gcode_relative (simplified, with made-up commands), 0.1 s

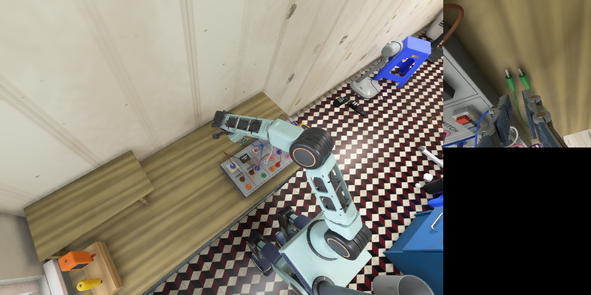R 596 -32 68, -3 -51 -86, 100 -8 1, 20. Base. Camera 248 396 952, 36 -30 -88, -58 -81 4

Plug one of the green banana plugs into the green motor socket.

G91 G1 X0.5 Y8.7 Z-5.1
